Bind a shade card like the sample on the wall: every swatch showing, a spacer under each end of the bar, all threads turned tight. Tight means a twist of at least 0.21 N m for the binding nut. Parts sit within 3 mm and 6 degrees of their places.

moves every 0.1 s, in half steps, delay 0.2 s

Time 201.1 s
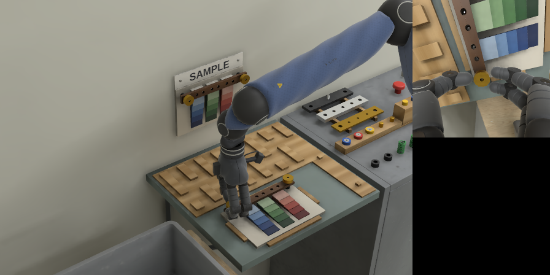C536 R520800589500600500540500408031t500473659i515526660m485526660e621683624

R499498497500404500500
R500496496499402502500e505476476
R500496496499404502500
R502498496500404500500
R500498496500402500500e500476469
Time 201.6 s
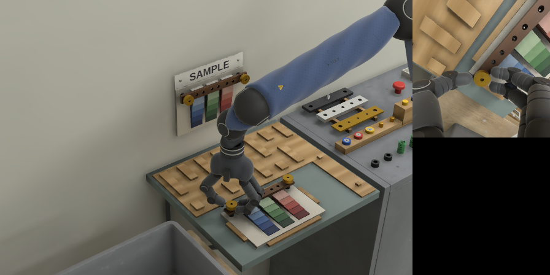C536 R520800589500600500597500477031t500473659i515526660m485526660e623676617

R500498496500400500500
R501496498500400500500
R501498498499400502500e501476467
R499496497499400502500
R502496496500400500500
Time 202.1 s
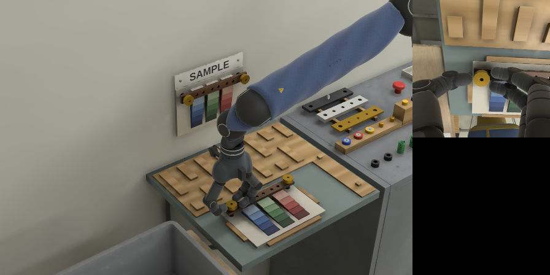C536 R520801589500600500568500573031t500473659i515526660m485526660e623667606

R501498498500398500500
R499498497499398502500
R499496497499400502500t500503500i500498500m500498500e498478459
R501498498502400501500t500506500i500495500m500495500
R502496496502400501500
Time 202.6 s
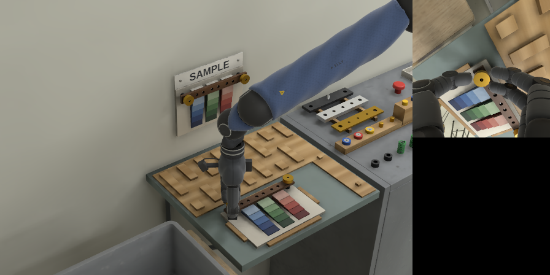C536 R520800589500600499488501599031t500473659i515526660m485526660e623662598

R501498498500422500500t500499499i500495500m500495500
R501498498500464500500t500497499i500495500m500495500
R500498500500492500500i500495500m500495500
Rt500502500i500499500m500499500
Rt500505499i500499499m500499499
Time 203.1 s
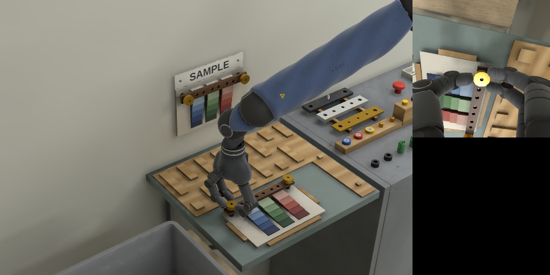C536 R520800589500600500431500572022t500474658i515519660m485519660e623657587

Rt500506498i500499498m500499498
Rm500499499
R500498496t500505499i500497499m500497499
Rt500504499
hold
Ri500496499
hold
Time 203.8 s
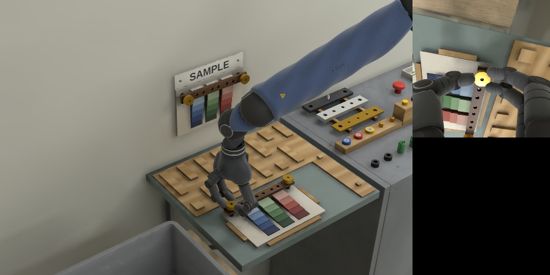C536 R520800588500600500431500572018t500478658i515519660m485518659e623657587

R500498496500506500500
R500498496500542500500e502526555
R499498497500582500500
R500500500500598500500t500504498m500496498
R499498497501602498500t500505498
R500498496500602500500i500496498m500495498
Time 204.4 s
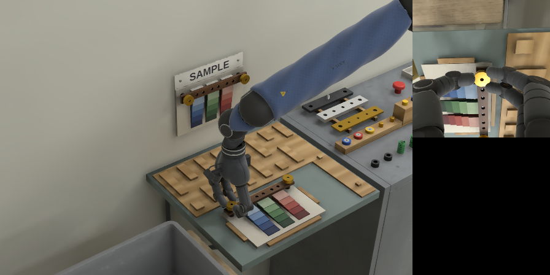C536 R520800588500600500457500590018t500478658i515518660m485518660e624661596

R499500497500600500500e497528541
R501500498500600500500t500505498
R499498497501602498500
R501500498501602498500e494530535
R499498497500600500500
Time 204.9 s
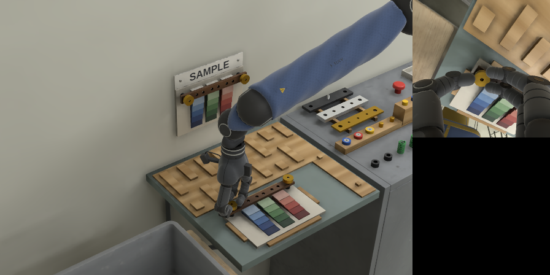C536 R520800588500600500549501587017t500478658i515517659m485518659e624668608

R499498497500598500500
R501500498501596498500e492526530
R499500497501596498500
R499498497503596499500
R501500498500596500500e494528526
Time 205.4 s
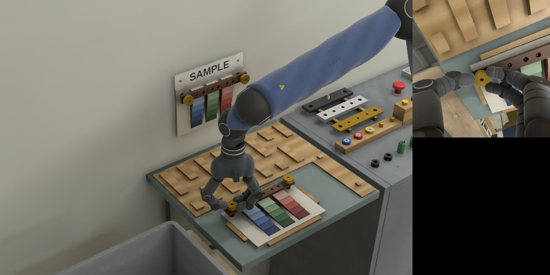C536 R520800589500600499599500510017t500478658i515517659m485518659e623676617

R501500498500596500500
R501498498500592500500
R501500498501588498500e492526521
R501500498501584498500e493510505
R500498496500586500500e495510506
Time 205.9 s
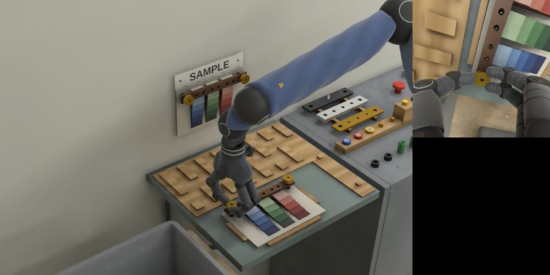C536 R520800589499600500569500428017t500478658i515517659m485518660e622683624

R500498496500592500500
R501500498500596500500e494526521
R501500498500598500500
R500498496500598500500
R499500497501596498500e491526518
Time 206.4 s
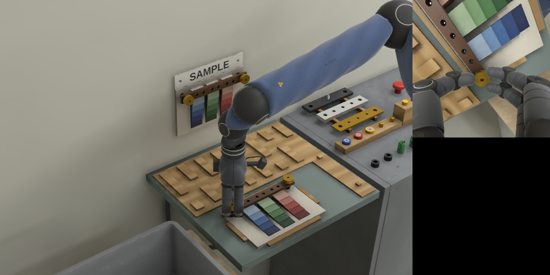C536 R520801589500600500490500400017t500478658i515517659m485518659e621688628

R499500497501596498500
R500498496500596500500e494524517
R502500496500596500500
R502500496500596500500t500504498i500498499m500497499e495524515
R499500497500596500500t500501500i500499500m500499500
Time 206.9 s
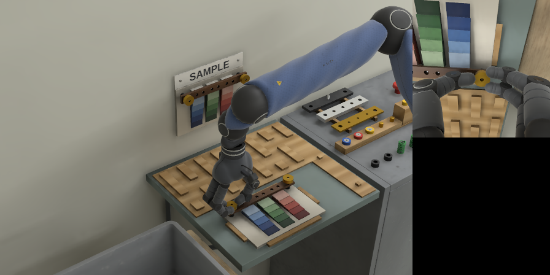C536 R520800589500600500414500448017t500478658i515517659m485518659e619694633

R500498496500592500500t500499500i500501500m500501500
R501500498500530500500t500497500i500502500m500502500e497510505
R501500498500452500500t500496500i500504500m500504500
R499498497500412500500t500494501i500506500m500506500e504482488
R499496497500404500500t500497500i500507500m500507500
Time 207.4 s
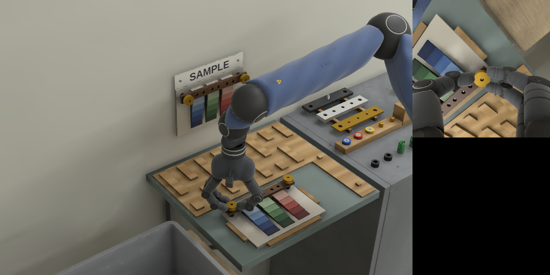C536 R521801589500600500401500517020t500476658i515519660m485519660e618699636

R499496497500402500500i500505500e504478487
R501498498500402500500i500502500m500502500
R499496497500404500500
R500498500502404501500e504478482
R498498499502404501500
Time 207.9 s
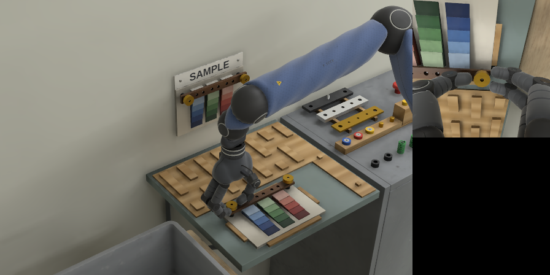C536 R520801589500600500425500434032t500472658i515526660m485527660e620693632

R499496497500404500500e504478482
R500498496500404500500
R499498497500404500500e504478482
R499498497500404500500
R499496497500404500500e504476478
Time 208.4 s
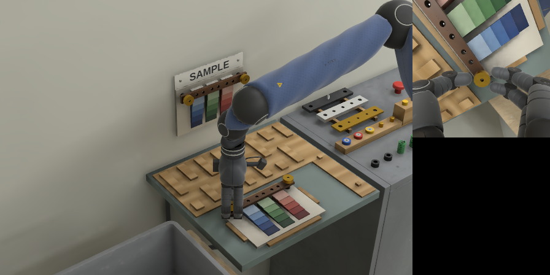C536 R520801589500600500507500400032t500472658i515526660m485526660e621687627

R499496497500402500500
R499498497500402500500e504476478
R499498497500404500500
R500498496499404502500
R500496496499404502500e505476476
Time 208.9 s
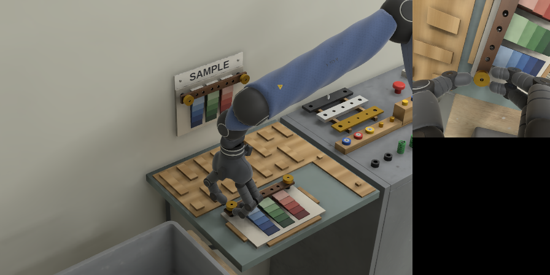C536 R520801589500600500584500446032t500472658i515526660m485526660e622679620

R501498498500404500500
R500496496502404501500
R500498496500402500500e502476470
R501496498500402500500
R501498498499400502500
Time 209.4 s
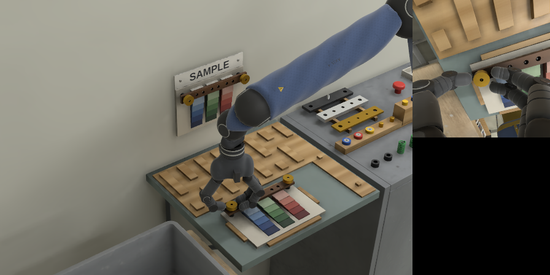C536 R520801588500600500594500534032t500472658i515526660m485526660e623672612

R502498496499400502500e501476467
R501498498500400500500
R500496496500400500500
R500498496500400500500
R501496498500400500500t500506500i500495500m500494500e498478459
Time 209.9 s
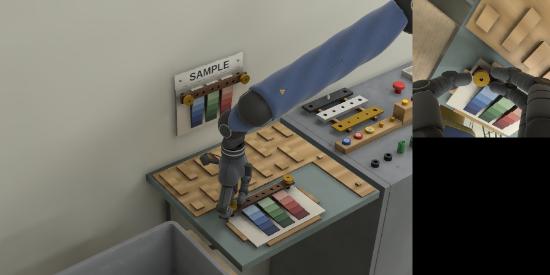C536 R520801588500600500526500597032t500472658i515526660m485526660e623665602

R501496498500400500500m500490500
R501496498499406502500m500495500
R501498498499442502500t500498500i500495500m500495500
R501498498500480500500i500495500m500501500
Rt500498500i500499500m500499500
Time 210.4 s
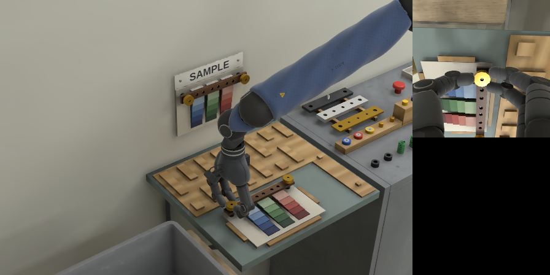C536 R520801588500600500437500578021t500477658i515522660m485520660e623659591

Rt500502499m500499499
Rt500505498i500499498m500497498
Rt500506498i500497498m500495498
R499498497t500504499i500498499m500496499
R499498497500528500500i500497499m500496499e499520538
R499498497500568500500e502534564
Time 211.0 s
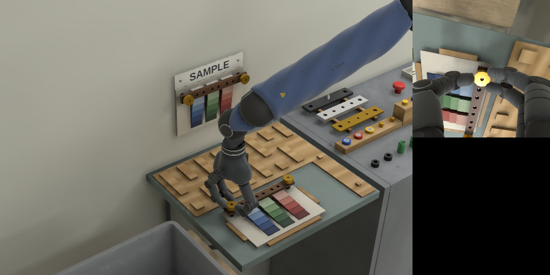C536 R521801588500600499430501572019t500477658i515519659m485519659e623658590

R499498497500594500500t500504498i500497499m500495498
R499498497503602499500i500497499
R499498497501602498500t500505498i500496499m500495498
R499498497500602500500
R499498497500602500500e496528538
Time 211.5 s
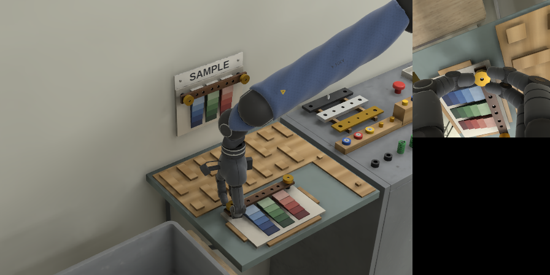C536 R520801588500600500486500599018t500478658i515518659m485517660e624665602

R499498497500600500500
R499498497501598498500
R499498497501596498500e492528530
R499500497500596500500
R499498497502598501500
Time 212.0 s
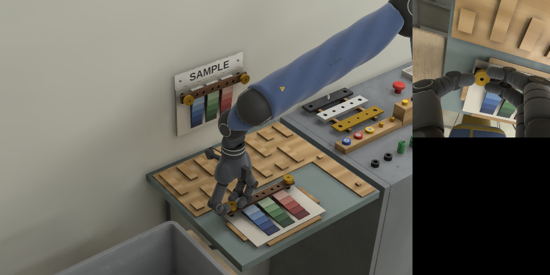C536 R520800588500600499573500568017t500478658i515518659m485517660e623672612

R501500498501598498500e491526527
R501500498501596498500
R502498496500596500500
R501498498500596500500e494528526
R501500498501596498500
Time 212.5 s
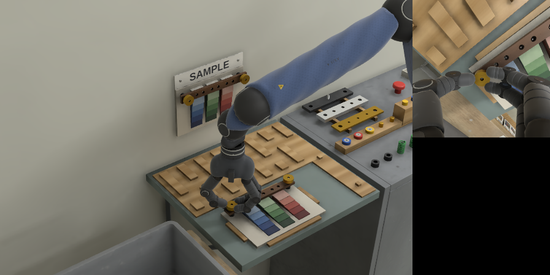C536 R520801589500600500598500482017t500478658i515518659m485517660e622679620

R500498496501590498500e493516510
R500498496500586500500e496510507
R500498496500586500500
R501498498500590500500e494524521
R501498498500596500500
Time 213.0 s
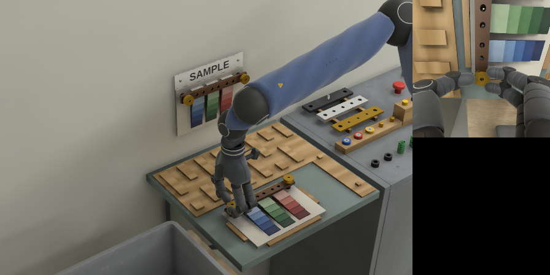C536 R520801589500600500549500413017t500478658i515518659m485517660e622684625

R501498498500598500500e493528519
R499500497500596500500
R500498496501596498500
R500498496501596498500e489524517
R500500496500598500500
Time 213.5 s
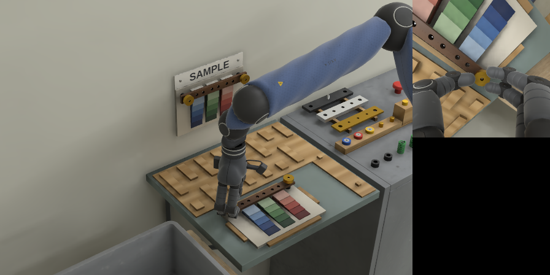C536 R520801589500600500462500408017t500478658i515518660m485517660e621691630

R500500496500598500500e494524517
R500498496500596500500i500497499m500496498
R500498496501596498500t500502499i500499499m500498499
R499498497500594500500t500499500i500501500m500501500e494524513
R499500497500570500500t500498500i500502500m500502500
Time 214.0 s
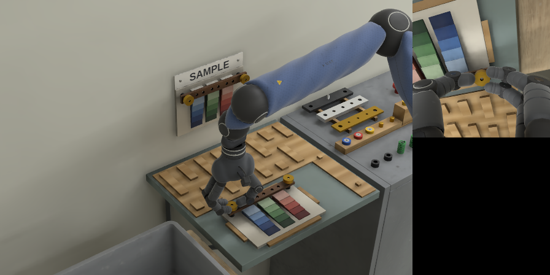C536 R521801588500600500403500475017t500478658i515518659m485517660e619697635

R502498496500496500500t500497500i500503500m500503500
R501498498500430500500t500496500i500504500m500504500e502486492
R499498497500406500500t500495500i500506500m500508500
R499498497502402501500t500498500
R500498500502404501500m500504500e505480485
